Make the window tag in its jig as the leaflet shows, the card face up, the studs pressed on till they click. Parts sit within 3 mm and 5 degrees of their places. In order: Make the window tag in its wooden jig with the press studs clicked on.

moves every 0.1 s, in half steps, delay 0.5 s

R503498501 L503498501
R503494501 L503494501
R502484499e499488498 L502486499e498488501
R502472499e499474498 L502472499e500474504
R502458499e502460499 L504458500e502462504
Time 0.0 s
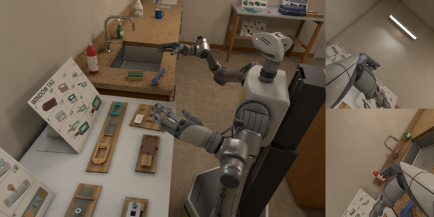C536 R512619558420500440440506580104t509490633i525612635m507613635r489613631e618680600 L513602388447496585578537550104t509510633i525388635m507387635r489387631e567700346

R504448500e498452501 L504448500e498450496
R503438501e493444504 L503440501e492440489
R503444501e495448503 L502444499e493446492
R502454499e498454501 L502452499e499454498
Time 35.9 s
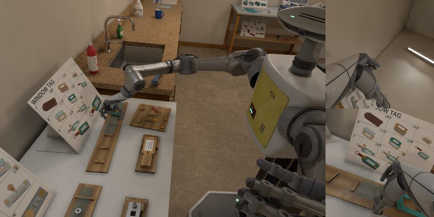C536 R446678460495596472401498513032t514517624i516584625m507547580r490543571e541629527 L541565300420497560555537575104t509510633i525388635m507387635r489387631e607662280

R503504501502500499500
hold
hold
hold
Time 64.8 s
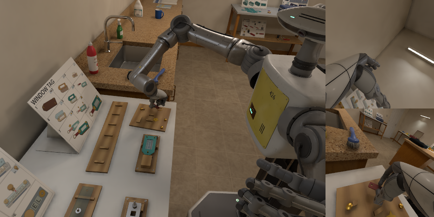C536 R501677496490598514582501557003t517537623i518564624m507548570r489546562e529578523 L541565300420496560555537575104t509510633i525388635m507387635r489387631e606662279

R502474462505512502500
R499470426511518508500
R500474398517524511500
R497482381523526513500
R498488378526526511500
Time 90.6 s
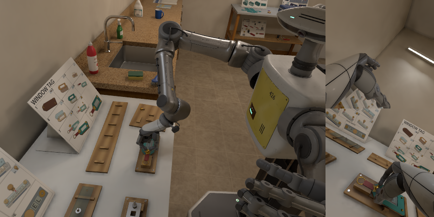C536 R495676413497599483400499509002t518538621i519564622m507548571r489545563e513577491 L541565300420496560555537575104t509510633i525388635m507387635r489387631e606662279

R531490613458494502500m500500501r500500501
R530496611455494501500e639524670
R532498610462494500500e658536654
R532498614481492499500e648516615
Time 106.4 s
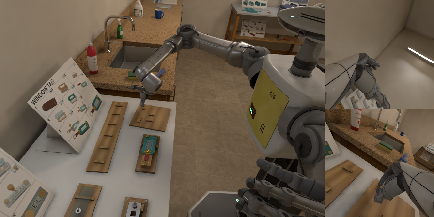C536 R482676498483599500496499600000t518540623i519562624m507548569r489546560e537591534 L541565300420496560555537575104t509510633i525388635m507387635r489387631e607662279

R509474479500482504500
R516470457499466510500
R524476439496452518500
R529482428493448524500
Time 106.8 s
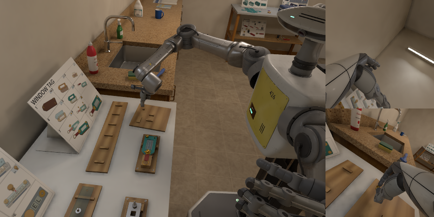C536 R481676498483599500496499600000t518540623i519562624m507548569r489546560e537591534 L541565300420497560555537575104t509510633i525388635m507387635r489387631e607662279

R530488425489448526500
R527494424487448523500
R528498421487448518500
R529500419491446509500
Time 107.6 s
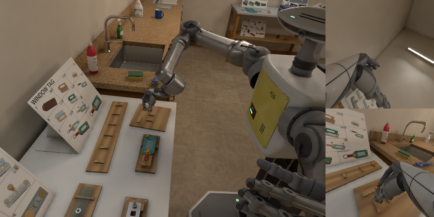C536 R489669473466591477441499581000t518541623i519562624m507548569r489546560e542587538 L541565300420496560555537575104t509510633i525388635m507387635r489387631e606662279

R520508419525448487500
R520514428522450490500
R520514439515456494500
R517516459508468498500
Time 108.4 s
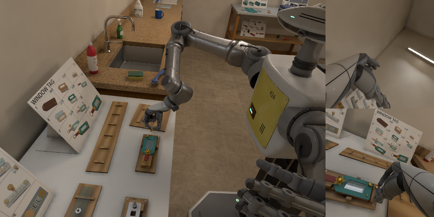C536 R498673440495598482402499520000t518541623i519562624m507548569r489546560e527585522 L541565300420497560555536575104t509510633i525388635m507387635r489387631e606662279

Rm500499504r500499503
Rr500499503
hold
hold
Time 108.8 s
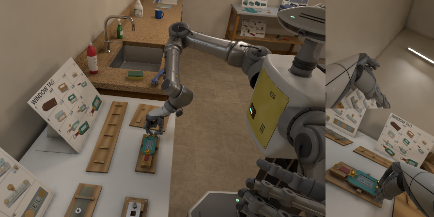C536 R500675437497598483401499511000t518541623i519562624m507548569r489546561e526586520 L541565300420497560555537575104t509510633i525388635m507387635r489387631e607662279

R502500504
hold
Rm500500501r500500501
hold
hold
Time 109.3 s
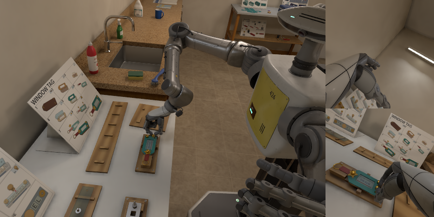C536 R500675437497598483401499511000t518541623i519562624m507547572r489545564e526586520 L541565300420496560555537575104t509510633i525388635m507387635r489387631e607662279

R507498501
R513498500
R513502500
R509504500
R505504502
R504504503
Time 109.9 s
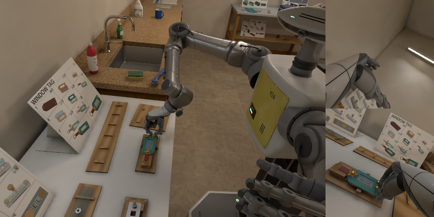C536 R500675437497598483401499511000t518541623i519562624m507547573r489545565e526586520 L541565300420496560555537575104t509510633i525388635m507387635r489387631e607662279

R504506503
R503506501
R501506502
R501504502
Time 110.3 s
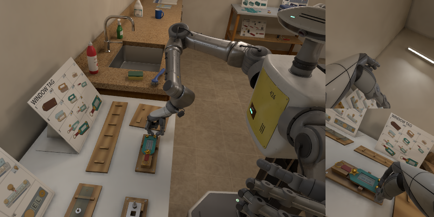C536 R501676436497598483401499511000t518541623i519562624m507547573r489545565e526587520 L541565300420496560555537575104t509510633i525388635m507387635r489387631e607662279

R501506502
R501510502
R503512501t501506497r500500499
R503514501t501507497i501494498m500500499
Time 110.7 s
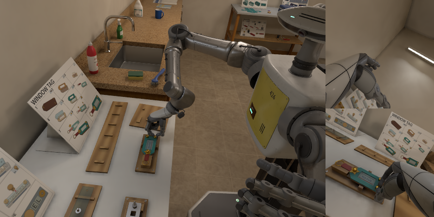C536 R502677436497598483401499511000t518541623i519562624m507547573r489545565e526588520 L541565300420496560555537575104t509510633i525388635m507387635r489387631e607662279

R503516501t501507497m500501498r500501498
R503518501t501508498i501493498m500501497r500501498
Rt501509498r500501497
Rt501509498m500500498
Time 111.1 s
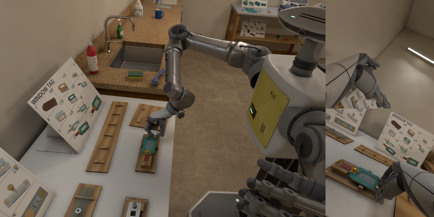C536 R501678436497598483401499511000t518540623i519562623m507547573r489545565e526589520 L541565300420496560555537575104t509510633i525388635m507387635r489387631e606662279

Rt501509498m500500498r500501498
hold
hold
R504506503t501504499i501496499
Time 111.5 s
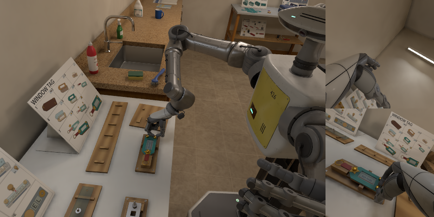C536 R501678436497598482401499511000t518540622i519562623m507548570r489546562e526589520 L541565300420496560555537575104t509510633i525388635m507387635r489387631e606662279

R504496503t500499500i500499500m500500501
R503494501i500501500
R503494501
R503492501t500499500i500502500
R504488503t499496500i499504500m500499505r500498505e499484498
R503470505m500499508r500497507
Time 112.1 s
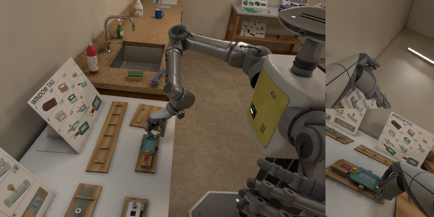C536 R501678436497598483401499511000t518540622i519562623m507548568r489547561e526589520 L541566300420496560555537575104t509510633i525388635m507387635r489387631e606663279

R505448509496500502500t500498500i500501500m500499508r500497507
R512424523483500502500t499496500i499503500m500500502r500499506
R521408539470500503500t499493500i499506500m499500502
R526408552461500503500t499490500i499510500m499500502
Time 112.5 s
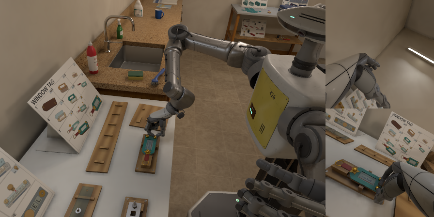C536 R502677436497598483401499511001t518538622i519563623m507548569r489547561e526587520 L541565300420496560555537575104t509510633i525388635m507387635r489387631e607662279

R526422552462498505500t499490500i499510500r500500501
R522444540471498502500m500500502
R514464526484500500500
R507482512
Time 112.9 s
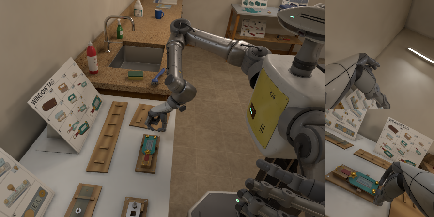C536 R503665439496597476401499511007t517534622i518567623m507547577r489543570e535578530 L541566300420496560555536575104t509510633i525388635m507387635r489387631e606662279

hold
hold
hold
hold
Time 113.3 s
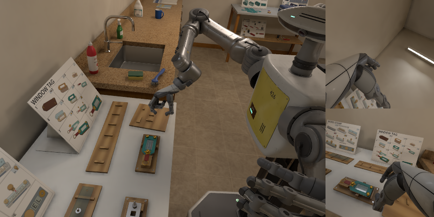C536 R508650447494589455401499511023t515523622i517578623m506547579r489543571e555571545 L542565301420496560555537575104t509510633i525388635m507387635r489387631e606662279

hold
hold
hold
hold
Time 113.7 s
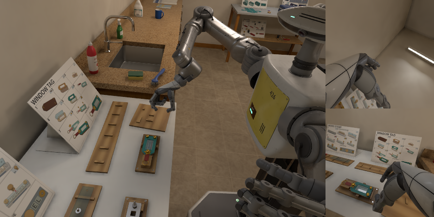C536 R508649448494588454401499511024t515523622i517579623m507547580r489543571e556571546 L541565300420496560555537575104t509510633i525388635m507387635r489387631e606662279

hold
hold
hold
hold
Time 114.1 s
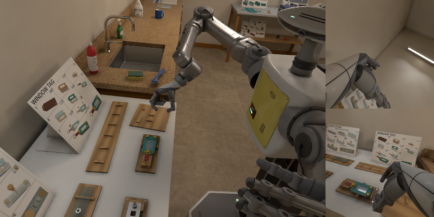C536 R508649448494588454401499511024t515523622i517579623m507547580r489543571e556571546 L541565300420497560555537575104t509510633i525388635m507387635r489387631e606662279

hold
hold
hold
hold
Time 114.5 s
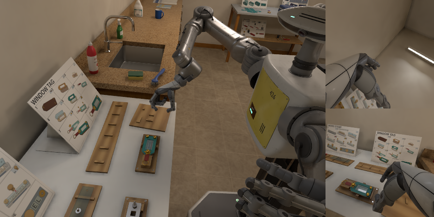C536 R508649448494588454401499511024t515523622i517579623m507547580r489543571e556571546 L541565300420497560555537575104t509510633i525388635m507387635r489387631e606662279

done
